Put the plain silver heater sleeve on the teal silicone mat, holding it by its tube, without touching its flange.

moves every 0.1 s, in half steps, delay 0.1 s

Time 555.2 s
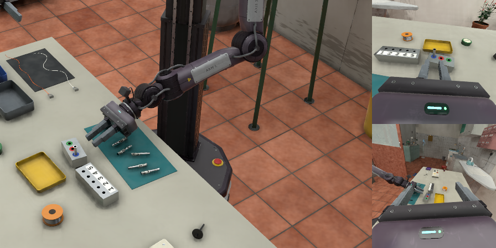C539 R386716616569517430433480429110e382696733 L449788577428534440436500576023e565748654

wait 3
L504496501
hold
hold
L502500501
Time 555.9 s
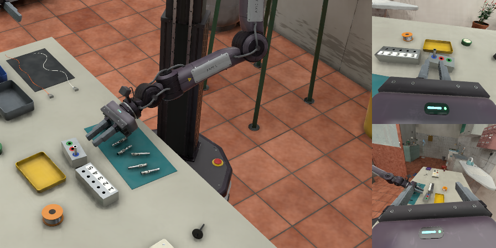C539 R386716616569517430433480429110e382696733 L449788577428535440436500576023e566747653

L494502495
L485506486
L476508479
L470508477499500502500
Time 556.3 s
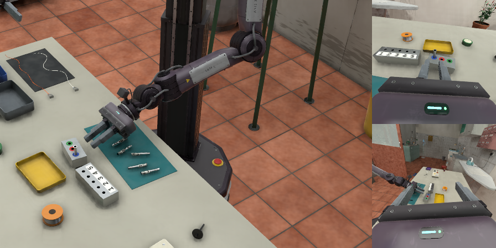C539 R386716616569517430433480429110e382696733 L447789575428535439435500576023e563747652

L474504478
L479502482
L485500486500498500500
L492498491
